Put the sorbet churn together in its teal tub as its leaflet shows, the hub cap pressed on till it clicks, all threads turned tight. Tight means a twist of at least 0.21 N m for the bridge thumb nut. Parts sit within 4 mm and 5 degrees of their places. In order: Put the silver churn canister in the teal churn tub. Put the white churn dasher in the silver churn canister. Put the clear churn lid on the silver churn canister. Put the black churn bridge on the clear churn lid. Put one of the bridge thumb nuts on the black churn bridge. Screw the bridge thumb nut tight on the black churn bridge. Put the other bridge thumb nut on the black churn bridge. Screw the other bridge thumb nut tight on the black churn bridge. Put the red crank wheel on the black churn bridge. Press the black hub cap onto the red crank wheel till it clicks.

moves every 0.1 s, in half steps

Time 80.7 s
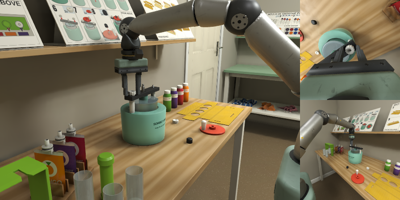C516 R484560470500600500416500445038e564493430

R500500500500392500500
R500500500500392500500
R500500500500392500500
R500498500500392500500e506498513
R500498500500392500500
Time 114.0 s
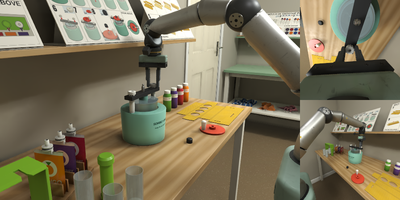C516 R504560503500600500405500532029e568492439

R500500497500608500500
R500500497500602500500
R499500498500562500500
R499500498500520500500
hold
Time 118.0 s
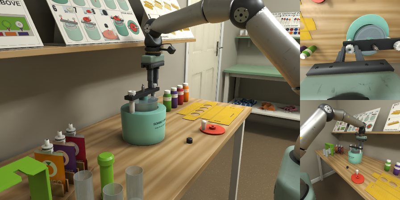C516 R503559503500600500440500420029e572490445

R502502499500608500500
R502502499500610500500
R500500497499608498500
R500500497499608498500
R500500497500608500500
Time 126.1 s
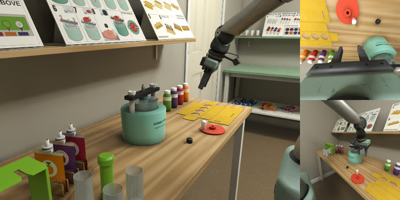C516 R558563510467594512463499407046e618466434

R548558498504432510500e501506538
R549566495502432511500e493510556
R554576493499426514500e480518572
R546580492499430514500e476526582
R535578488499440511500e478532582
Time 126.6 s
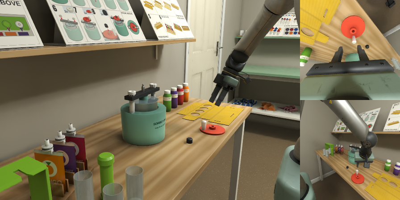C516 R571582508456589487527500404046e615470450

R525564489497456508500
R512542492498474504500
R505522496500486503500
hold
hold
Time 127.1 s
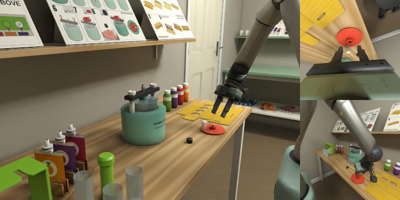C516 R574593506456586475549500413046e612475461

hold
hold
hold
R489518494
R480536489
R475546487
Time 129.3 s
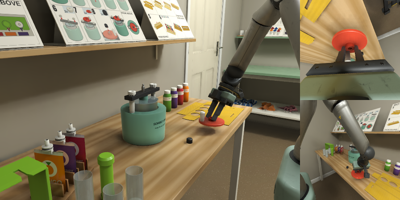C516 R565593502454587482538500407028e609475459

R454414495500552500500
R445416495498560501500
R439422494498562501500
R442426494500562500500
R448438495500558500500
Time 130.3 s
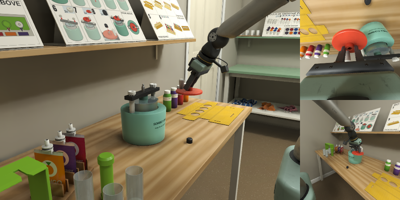C516 R538559499460587529441500419028e622465430

R455462494500548500500
R454462492500550500500
R447460490501554502500
R440458488501562502500
R429460485500566500500
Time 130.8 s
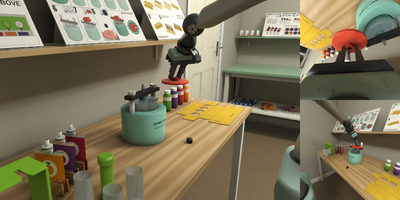C516 R523548496481587545408500460028e612467429

R422466483500566500500
R416478480501564502500
R412490478501562502500e377554495
R417504477500556500500
R425516477500544500500
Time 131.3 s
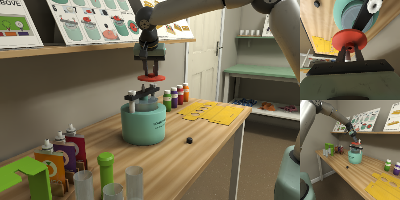C516 R500545490509587549401501517028e582479429

R447516485501530502500
R468510491501516502500
R486502496501506502500
R497500500500502500500
R500500500
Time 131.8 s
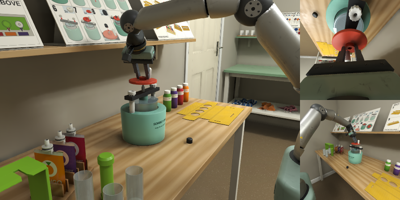C516 R494547488514587548404500528028e571487429

hold
hold
hold
R501502502
R500506503500498500500
R500512503
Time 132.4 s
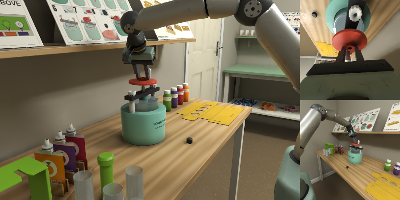C516 R494548488513587548404500527028e571488430

R500518500
R502522499
R500522500
R500520500
R500520500
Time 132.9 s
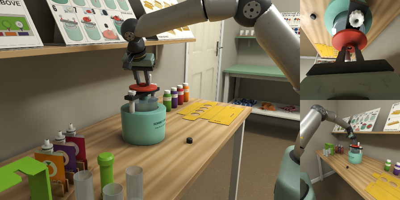C516 R494554488514587548404500527028e570488429

R500518500
R500516500
hold
R500502500
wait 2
R500504500500500500516
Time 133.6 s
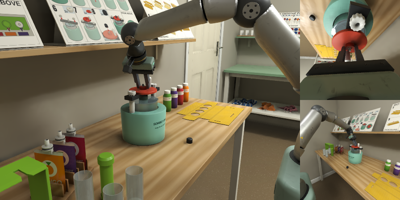C516 R494556488514587548404500527028e569489429

hold
hold
hold
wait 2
R497476487
R495454473
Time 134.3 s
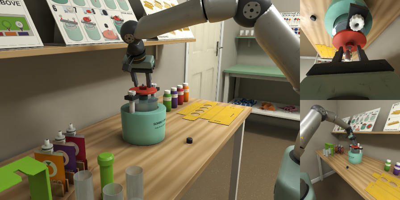C516 R494553486514587548404500527044e570488429

R503452463500498500500
R517466462
R542488453500496500500
R563510448500492500500
R576532450500490500500
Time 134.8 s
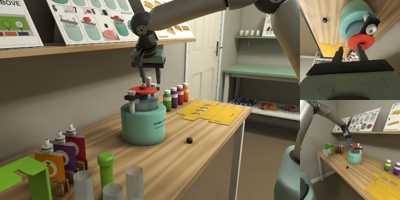C516 R504550474511586549402500522044e581480423

R580550458499490498500
R578564467499490498500
R574572476500490500500
R569576482498490501500
R568580487497488500500
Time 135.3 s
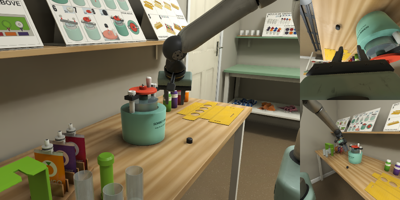C516 R525569467505587550401499512044e596472420

R563586493499490498500
R556588497500490500500
R548586501500492500500
R541576504500494500500
R524554503
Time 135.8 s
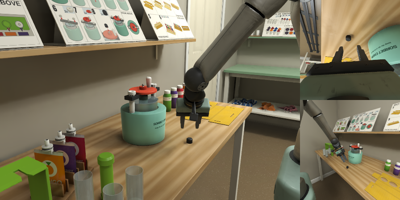C516 R538592467502587550400500504044e595472420

R513532502499498498500
hold
R501504502
hold
hold
hold
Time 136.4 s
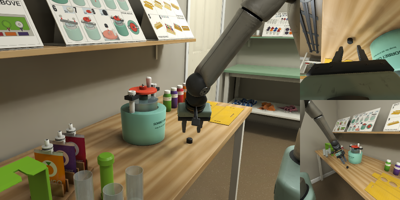C516 R539594467502587549400500503044e592473419

R499516511
R498536523
R499546527
R501546526
R501538523
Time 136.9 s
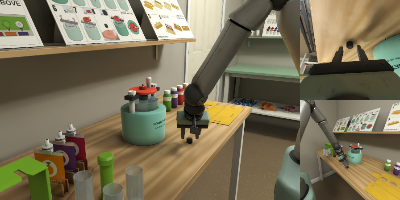C516 R539605473502587549400501503044e584478420

R500526516
R501514507
hold
hold
R500500500501500502460
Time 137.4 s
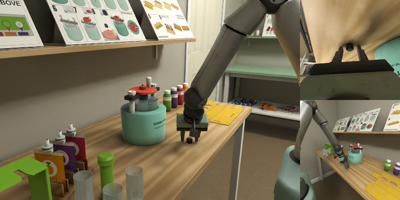C516 R539607475502587550400500504044e580480420

R500500500500500500460
R500500500500500500467
hold
hold
hold
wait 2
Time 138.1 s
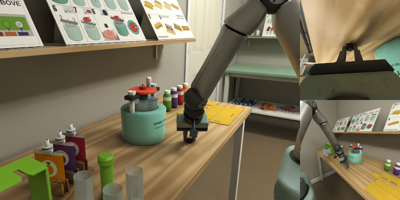C516 R539607475502587550400500503023e580480420

R498474501
R496446501
R487422503
R474412507
R464406510
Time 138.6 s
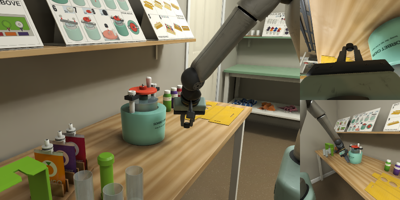C516 R535589476501587550400500503023e591474422

R459406511
R458408513
R455410512
R451412513
R448412516
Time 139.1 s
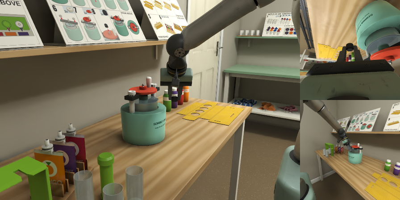C516 R522563479502587550400500504023e598471424

R442418516
R436426518
R429440522
R422458525
R422484525
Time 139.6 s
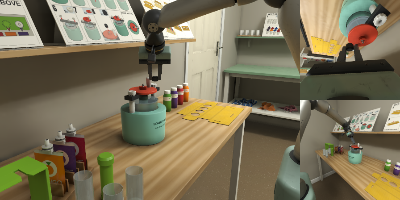C516 R503547485502587549400500504023e588476426

R430506523
R450512519
R471508512
R488502505
hold
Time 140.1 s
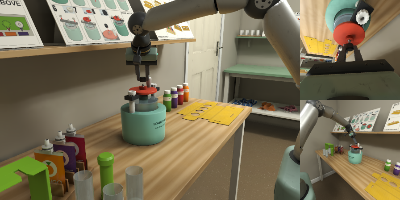C516 R493548488502587550400500504023e577483429

hold
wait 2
R502502499
R502506499
R500514500
R500520500
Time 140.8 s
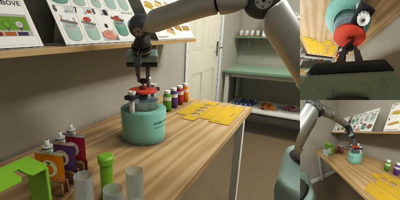C516 R494551488502587550400500504023e577483429

R500520500
R500518500
R500518500
R500520500
hold
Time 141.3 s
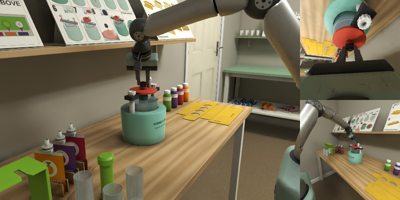C516 R494553488501586550400499503023e576483429

hold
R501508502
R501498502
R501488502
R500480500
hold
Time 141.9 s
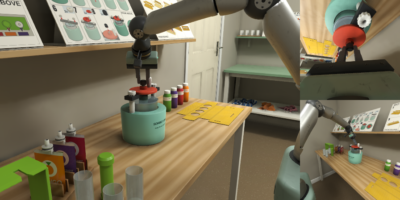C516 R494551488502587550400500503023e576483429

R500494500
hold
hold
hold
R500506500
R500512500
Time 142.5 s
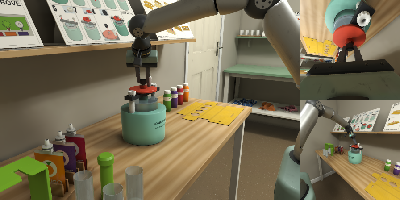C516 R494551488502587550400500504023e576483429

R500514500
R502512499
hold
hold
hold
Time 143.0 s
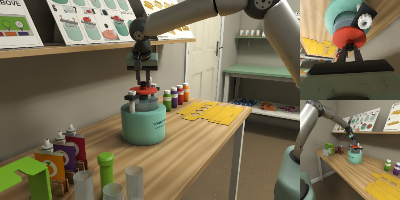C516 R494553488502587550400500504023e576483429

R500502500500500500517
hold
hold
hold
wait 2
R498482489
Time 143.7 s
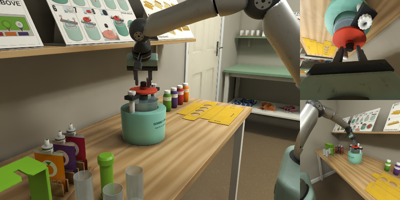C516 R494553488502587550400500504040e576483429

R499462477
R505450469
R517448467
R538452462
R561458461
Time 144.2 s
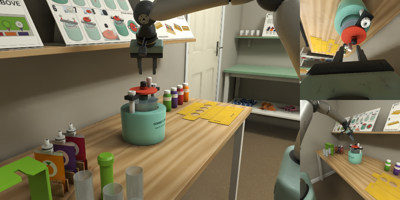C516 R500540478501587550400500503040e583478425

R574466463
R579474466499500498500
R574480473
R561484479
R541490483
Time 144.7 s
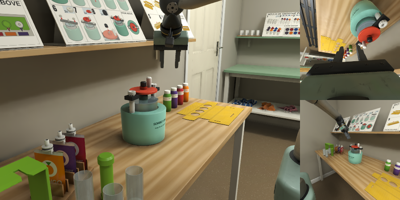C516 R519534471501587550400500503040e604469423

R523494490
R509498498
R503500500
hold
hold
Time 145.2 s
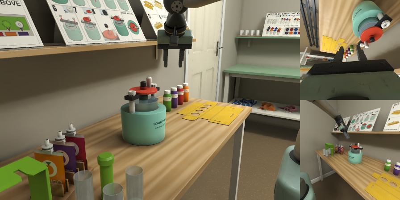C516 R521533470502587550400500503040e607468423

hold
hold
hold
hold
hold
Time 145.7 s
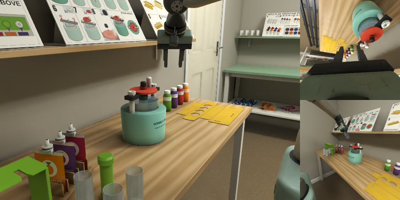C516 R521533470502587550400500503040e607468423

done
